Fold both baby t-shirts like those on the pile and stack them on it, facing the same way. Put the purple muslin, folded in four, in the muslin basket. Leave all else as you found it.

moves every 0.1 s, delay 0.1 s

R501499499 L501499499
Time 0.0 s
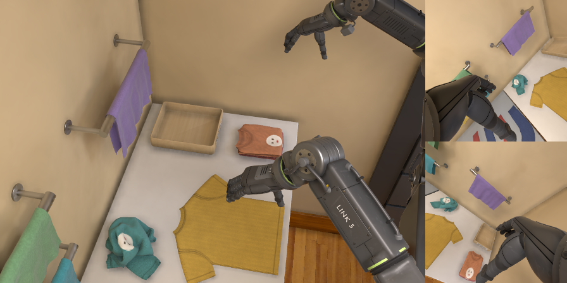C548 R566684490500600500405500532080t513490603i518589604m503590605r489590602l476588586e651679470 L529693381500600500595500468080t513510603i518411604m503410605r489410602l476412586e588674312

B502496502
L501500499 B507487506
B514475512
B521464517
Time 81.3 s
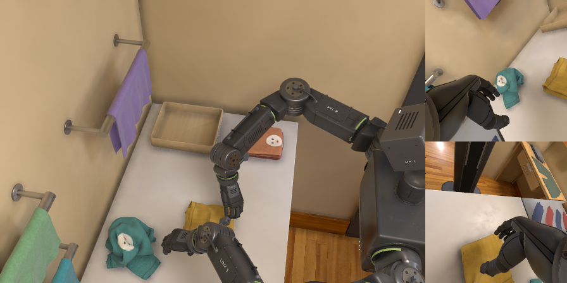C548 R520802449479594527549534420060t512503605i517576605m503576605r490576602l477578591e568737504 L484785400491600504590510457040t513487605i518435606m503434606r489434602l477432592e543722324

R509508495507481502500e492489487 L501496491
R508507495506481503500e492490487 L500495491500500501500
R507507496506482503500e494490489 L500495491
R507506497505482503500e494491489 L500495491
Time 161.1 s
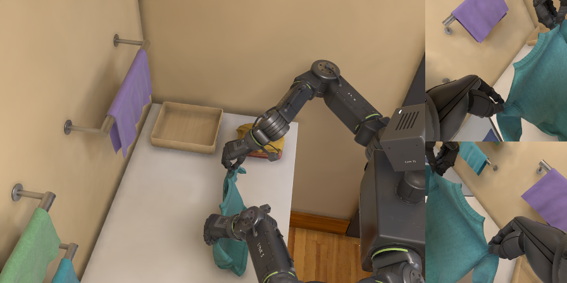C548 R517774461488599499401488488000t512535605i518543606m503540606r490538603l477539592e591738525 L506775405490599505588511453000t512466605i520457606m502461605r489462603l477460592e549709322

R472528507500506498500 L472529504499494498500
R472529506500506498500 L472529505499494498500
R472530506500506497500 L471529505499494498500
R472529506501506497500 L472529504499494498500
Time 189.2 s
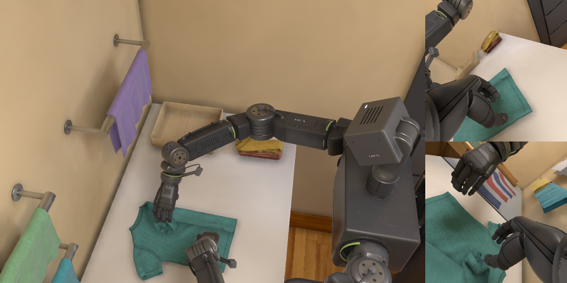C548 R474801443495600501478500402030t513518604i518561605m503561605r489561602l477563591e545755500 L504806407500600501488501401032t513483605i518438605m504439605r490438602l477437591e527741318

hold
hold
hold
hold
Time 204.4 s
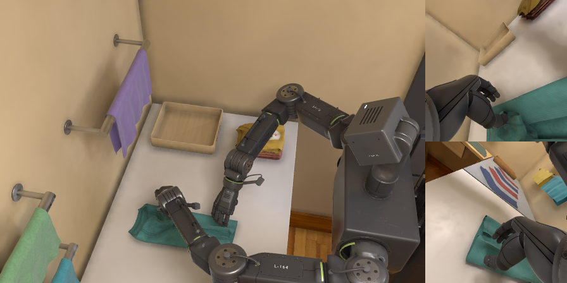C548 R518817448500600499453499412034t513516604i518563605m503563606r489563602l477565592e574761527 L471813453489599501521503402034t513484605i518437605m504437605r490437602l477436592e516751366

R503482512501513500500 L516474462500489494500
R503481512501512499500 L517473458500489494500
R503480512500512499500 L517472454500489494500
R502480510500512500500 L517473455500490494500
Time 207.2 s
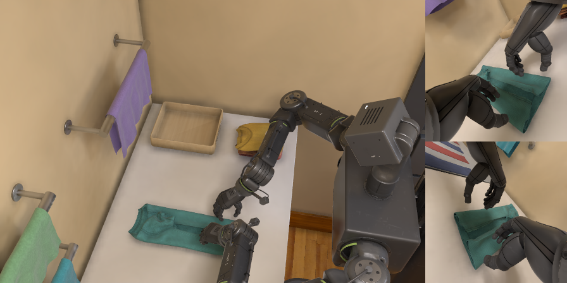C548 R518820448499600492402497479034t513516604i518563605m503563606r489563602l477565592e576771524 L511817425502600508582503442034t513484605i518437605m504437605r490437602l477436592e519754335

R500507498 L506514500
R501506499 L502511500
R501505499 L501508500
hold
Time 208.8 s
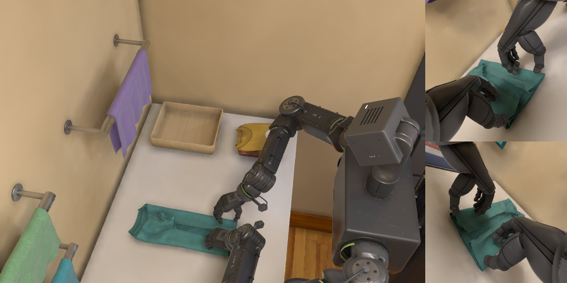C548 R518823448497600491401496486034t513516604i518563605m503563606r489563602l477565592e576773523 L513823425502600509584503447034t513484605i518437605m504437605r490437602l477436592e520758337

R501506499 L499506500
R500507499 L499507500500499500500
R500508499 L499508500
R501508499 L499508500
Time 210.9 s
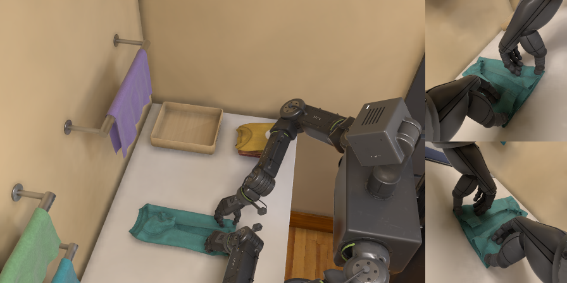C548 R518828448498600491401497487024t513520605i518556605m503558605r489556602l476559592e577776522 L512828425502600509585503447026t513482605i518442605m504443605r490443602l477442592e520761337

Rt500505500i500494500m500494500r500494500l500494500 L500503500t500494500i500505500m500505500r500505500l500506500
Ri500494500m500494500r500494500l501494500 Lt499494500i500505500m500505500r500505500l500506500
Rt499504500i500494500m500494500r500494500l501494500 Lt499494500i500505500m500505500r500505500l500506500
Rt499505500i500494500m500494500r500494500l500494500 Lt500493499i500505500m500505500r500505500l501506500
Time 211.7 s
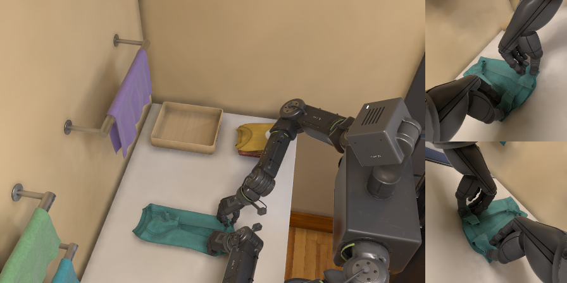C548 R518827448497600491401496487005t513527606i518544606m503546606r489541602l477544592e577776522 L512828426502600509585503447008t513474605i518453606m504453606r490455602l477456592e520761338

Rt500511497m500497498 Li500507498m500506499r500505500
Rt502524491i498488495m501494496 Lt500495499i500505499m500502499r500505500
Rt503535483i497482491m501491494 Lt501482494i499508497m500504497
Rt504537481i497480490m501490495 Lt503470488i498513494m500507496l500501500
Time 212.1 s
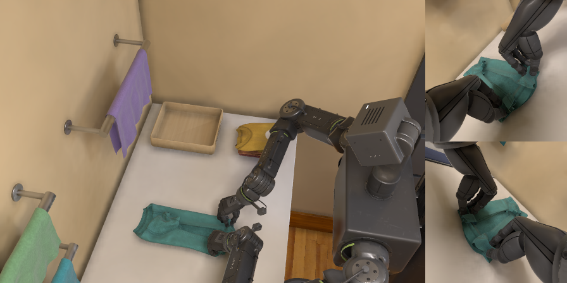C548 R518828448498600491401496487002t514529605i518543606m504544605r489538602l477540591e577776522 L512828426502600509585504447004t513474605i518458605m504456606r489461603l477460592e520761338

Lt504463481i498518491m501510495
hold
Li497519490
Rm499489494
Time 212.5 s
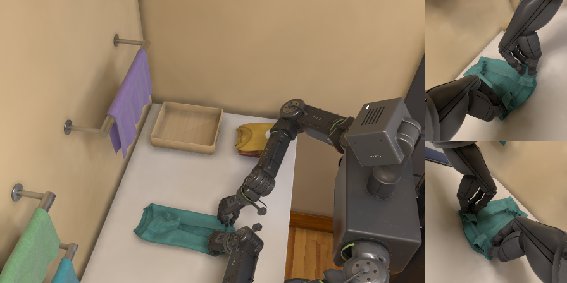C548 R518828448497600491401496487001t514530605i518544606m505545606r489538602l477540591e577776522 L512828426502600509585503447000t514470605i518457606m507457605r489462603l477460592e520761337

hold
hold
Ri497478489
hold
hold
Rm503489495
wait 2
Rt504536481
hold
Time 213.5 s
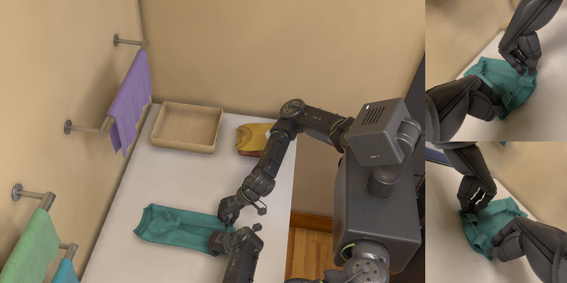C548 R518827447497600491401496487001t513530605i518544606m501544606r489538602l477540591e577776522 L512828425502600509585504447000t514470605i518457606m507457605r489462602l477460592e520761337

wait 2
R501501500t504536480e498497500 L501500499
R503499500 L503498499
R505497500501500499500 L505496498
R508496500 L508495498500501501500
R512496498 L512495497e499496499
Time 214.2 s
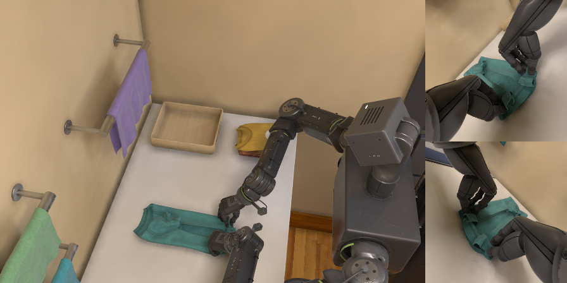C548 R519827448498600491401497487001t513531605i518544606m501544606r489538602l477540591e576775523 L513827425502600509585503447000t514469605i518457606m507457605r489462602l477460592e520761337

R516496497 L516496496
R521497496 L520497494
R525498495m503489494 L524498494
R528498493 L528499493
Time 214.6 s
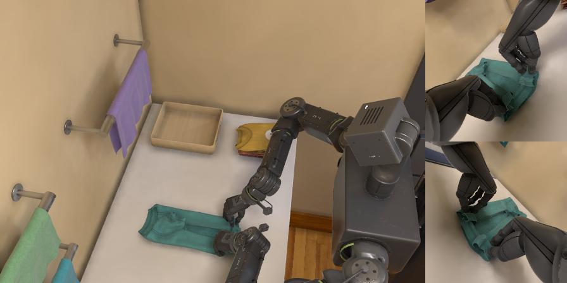C548 R525826447498600492401497487001t513531605i518544606m501544606r489538602l477540591e579775524 L518826424501600509584504447000t514469604i518457606m507457605r489462602l477460592e520761336

R529499492 L530499493
R529499493 L529500493e501506501
R526500494 L526500494
R518500496 L517500496
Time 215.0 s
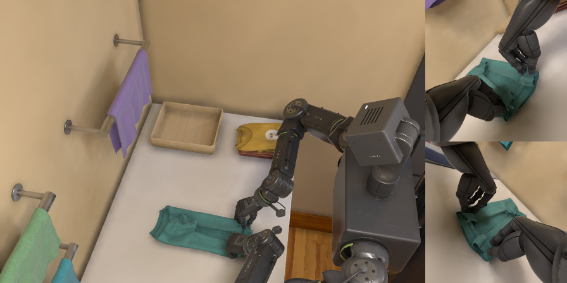C548 R534825444498600492401497487001t513531605i518544606m501544606r489538602l477540591e582778524 L528825422501600509584504447000t514469604i518457606m507457605r489462602l477460592e521764337

R509500497 L509500498
hold
hold
hold
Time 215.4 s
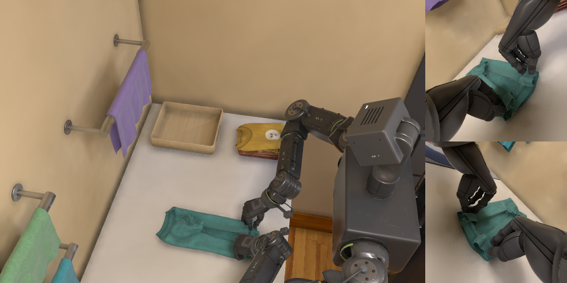C548 R538825444498600492401497487001t513531605i518544606m501544606r489538602l477540591e582778524 L532825421501600509584504447000t514469604i518457606m507457605r489462602l477460592e521764337

R500494500 L500494500500500499500
R498489501500499500500 L498489500
R496485501e493489503 L496485501
R494484501 L494483501499500499500
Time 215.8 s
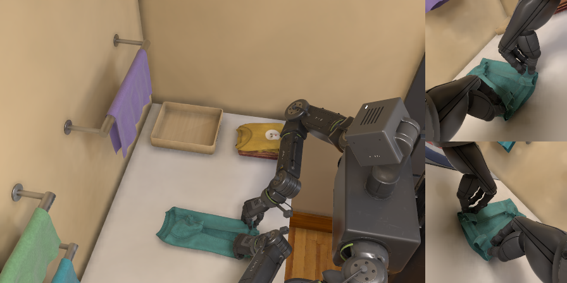C548 R537823444498600492401497486001t513531605i518544606m501544606r489538602l477540591e581777524 L531823421502600509585503447000t514469604i518457606m507457605r489462602l477460592e521762336

R493482501500500499500 L493482501
R492481502 L492481501499499499500e495478503
R490480502500500499500 L490481502499500498500e494471503
R489480502500500498500 L488480503e495471503
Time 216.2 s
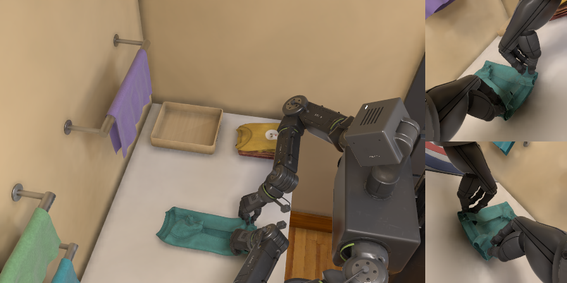C548 R534817444499600491401498486001t513531605i518544606m501544606r489538602l477540591e579773525 L528817422503600508585502447000t514469604i518457606m507457605r489462602l477460592e519755337

R486480503500500498500e488482501 L486480503499500498500e497474500
R484479503500500498500e486476502 L484479503499500498500
R481479504500500497500e485472502 L481479504499500498500
R478480505501500497500e484472500 L478480505499500498500
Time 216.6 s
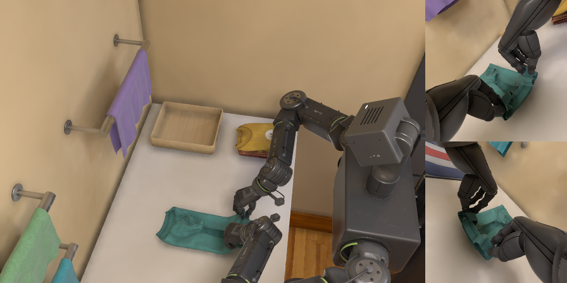C548 R529810446502600491401501486001t513531605i518544606m501544606r489538602l477540591e574765525 L523810423506600507585499447000t514469604i518457606m507457605r489462602l477460592e518747337

R476482505501500497500e486476500 L476482505498500497500
R474484506501500497500 L474483506498500497500
R472485506500500497500 L473485506498500497500
R471486506500500496500 L471487507498500497500
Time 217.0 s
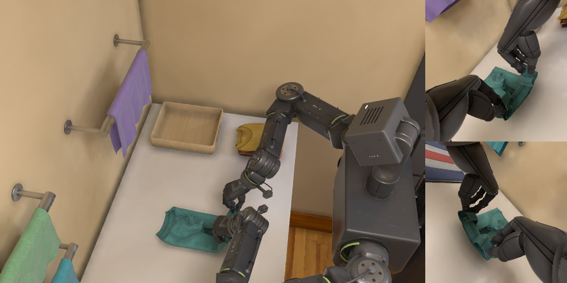C548 R520804448506600492401505486001t513531605i518544606m501544606r489538602l477540591e569758525 L514804425509599505585494447000t514469604i518457606m507457605r489462602l477460592e518742337

R470489507500500496500 L470489507498500497500
R469492507501500496500 L469492507498500497500
R469496507501500497500 L469496507498500497500
R469499507501500497500 L469499507498500497500
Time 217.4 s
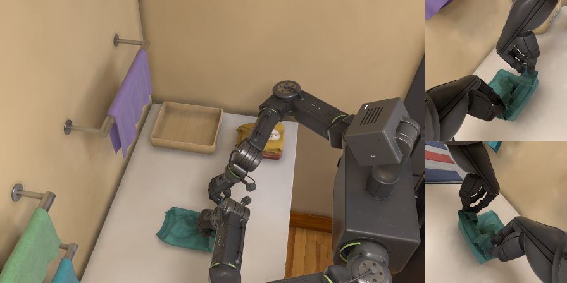C548 R509801450512599493402510486000t513531605i518544606m501543606r489538602l477540591e565756522 L503801428514599502584489447000t514469605i518457606m507457605r489462602l477460592e517739340

R469502507501500496500 L469502506498500497500
R470503507501500496500 L470504507498500497500
R471505506501500497500 L471506506498499497500
R473507506500500497500e486498488 L473507506498499498500
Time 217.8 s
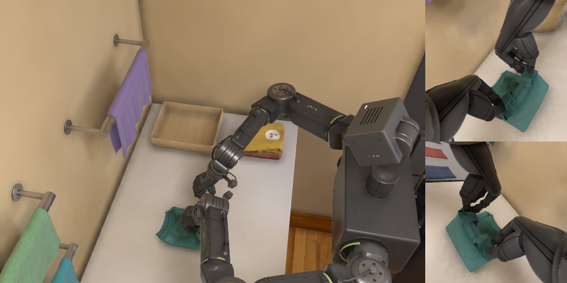C548 R498801452517598494402516486000t513531605i518544606m501543606r489538602l477540591e560756518 L492802430518598499583484447000t514469605i518457606m507457605r489462602l477460592e516741345

R475510506500500498500 L475510505498500498500
R477513505501500498500 L477512505499500498500
R478515505501501498500 L479515504499500498500
R481516504501501498500 L481516504499500498500
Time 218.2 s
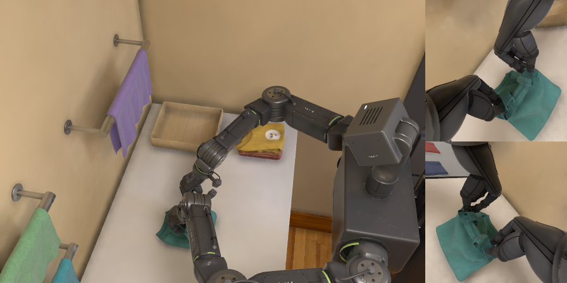C548 R489805454520598494403519485000t513531605i518544606m501543606r489538602l477540591e556756514 L483805432522598497583480448000t514469605i518457606m507457605r489462602l477460592e515744350

R484517504501500498500 L484517503
R487517503 L486517503499500499500
R489517502501500499500 L489517502
R490517502 L491516502499500500500
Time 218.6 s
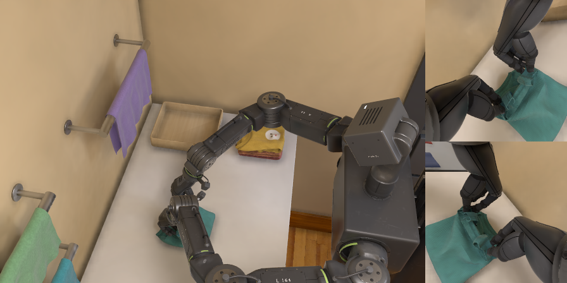C548 R483811456523597495404522486000t513531605i518544606m501543606r489538602l477540591e553759510 L477812434524597496582477448000t514469604i518457606m507457605r489462602l477460592e515748355

R492516502500500499500 L492516501499500500500
R493516502 L494516501
R495515501500500499500 L495515501
R496513500 L497514501499500500500
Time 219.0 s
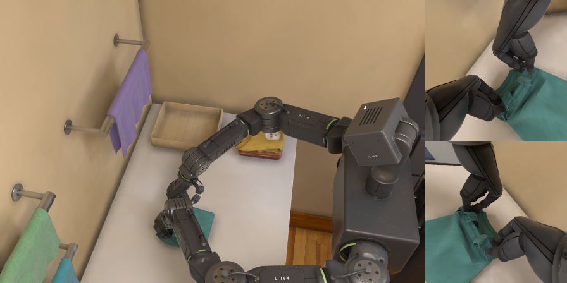C548 R480817456525597494404524486000t513531605i518544606m501543606r489538602l477540591e552761507 L474817434525597495582476448000t514469604i518457606m507457605r489462602l477460592e515752358

R499509500 L498509500
hold
L501500499500500500500
hold
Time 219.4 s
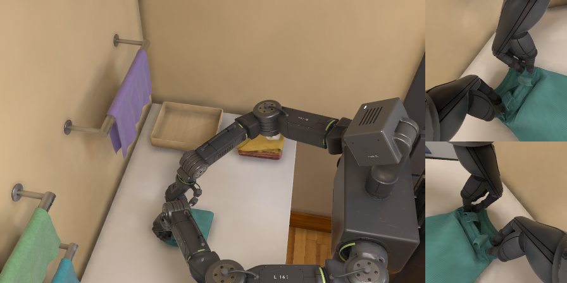C548 R479820457525597495404524486000t513531605i518544606m501543606r489538602l477540591e551762506 L473821434525597494582476449000t514469604i518457606m507457605r489462602l477460592e516753360

hold
R500499500t504535481r500501501 Lt503467483r500499500l500499500
Rt502524489i499488495m502496497r499507502l498506502 L500499499t502478490i499510495m497503497r499493501l499496501
R499499500t500501498i500506500m502511500r498519502l498518502 L499499500501500500500t500500499i500491501m496489500r499482501l497483501
R499499500t499483500i499520500m501518500r499525501l500523501 L499499500t499517500i499479500m497479500r499478500l500475500
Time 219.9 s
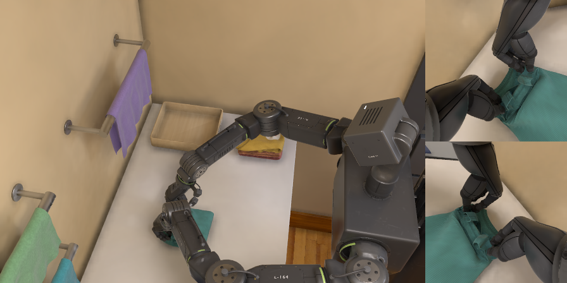C548 R479820457525597495404524486001t514531605i519545606m501545606r488542603l475544593e551762506 L473820434525597494582475449000t514468604i519456606m506456605r489458603l476458593e516754360

R498500500500501500500t499479500i499519499m501519499r500519499 L499500500t499522501r500479500l501481499
R497500500t499482500i499516498m501513499r502510498 L498500500i499485499m499487500r501489499
R496500500500501502500t500493500i499507499r502505499l501506499 L497500500501500502500t500507500i500494499m500495500r501494499l501494499
R495499501500500505500t500499500i500502500l501504499 L495499500502500504500t500501500e500498501
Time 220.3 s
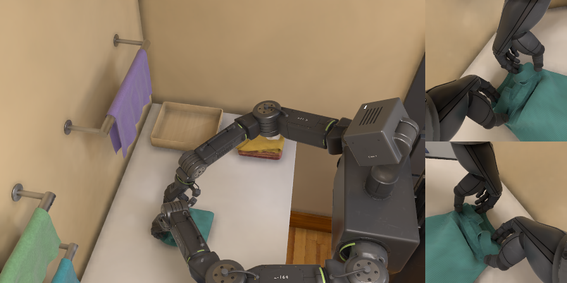C548 R477821457525597494404524487039t513513604i518565605m503565605r489564602l476564593e551763505 L472821435525597495582476448040t513487605i517435606m503435605r489436603l476436592e516754360

R493499502500500506500 L493499500503500505500
R491499503500500507500 L491499500504500506500
R490500504499500507500 L489500501504500506500
R489500504499500507500 L488500501504500506500
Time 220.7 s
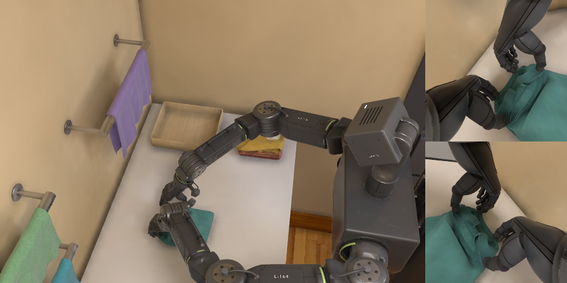C548 R474821458518598494402517487040t513513605i518566605m503566605r490566603l477568592e551763506 L469821435519598498583483448040t513487605i518434605m503434605r489434602l477432592e516754359

R488500504499500507500 L487499501504500506500
R487499504499500507500 L486499501504500506500
R486498504499500507500 L485498502504500506500
R486498505499500507500 L486498502504500506500
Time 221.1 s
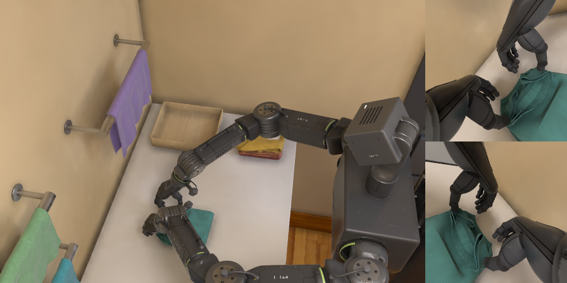C548 R469821459510599493401509486040t513513605i518566605m503566605r490566603l477568592e551764505 L463821436513599503584491447040t513487605i518434605m503434605r489434602l477432592e516755360

R488498504499500507500 L488498501504500506500
R492498503500500506500 L491498500503500505500
R496496502500500505500 L495497498503499504500
R500495502500500504500 L498495496502499503500
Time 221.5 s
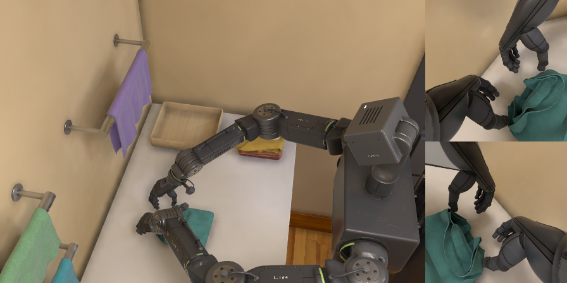C548 R465820461503600492401502486040t513513605i518566605m503566605r490566603l477568592e552765505 L459820436506600507585498447040t513487605i518434605m503434605r489434602l477432592e516756359

R502492502 L500493494
R504490503500500502500 L501490493501500502500
R505487504500500502500 L502487493501500502500
R506485506500500502500 L502484492501500502500
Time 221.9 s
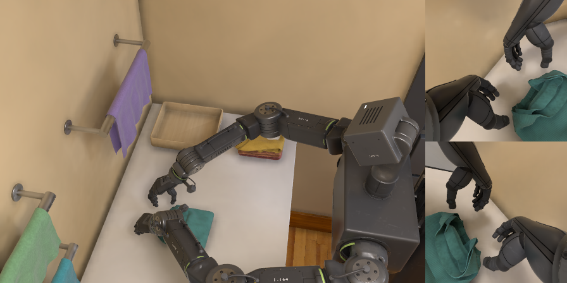C548 R465818462499600492401498486040t513513605i518566605m503566605r490566603l477568592e553764508 L458818435503600509585502447040t513487605i518434605m503434605r489434602l477432592e516755356

R507481507499500502500 L503481490501500502500e499489487
R508479508499500502500 L505479490e500487485
R510477509 L507478488501500501500e500486483
R512476509500500502500 L509476487501500501500
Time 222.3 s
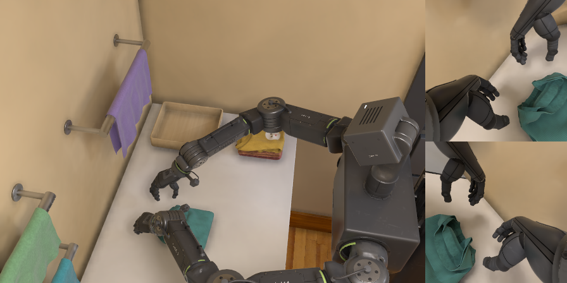C548 R467811465497600491401495486040t513513605i518566605m503566605r490566603l477568592e556761512 L459811432501600510585504447040t513487605i518434605m503434605r489434602l477432592e516750350

R515474509 L511474485501500501500
R515474508500500502500 L512474485501500501500
R512482506 L509481489501500501500
hold
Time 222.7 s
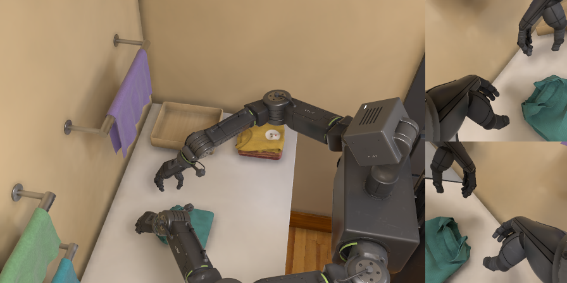C548 R471803468494599491401493486040t513513605i518566605m503566605r490566603l477568592e560759518 L462803427499599511585507448040t513487605i518434605m503434605r489434602l477432592e517746343

L502497498
R500499500
hold
hold
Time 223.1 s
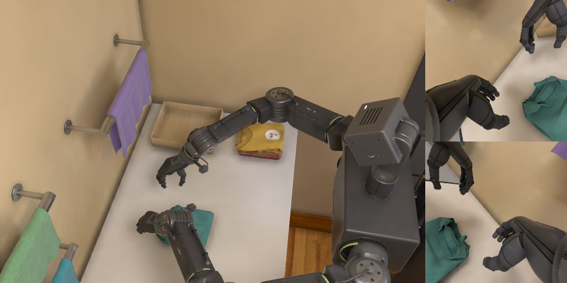C548 R472802468494599491401493486040t513513605i518566605m503566605r490566603l477568592e561758518 L463802426499599511585507447040t513487605i518434605m503434605r489434602l477432592e517745342

hold
R502499499
hold
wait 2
R509502488501502498500 L501495491499500501500
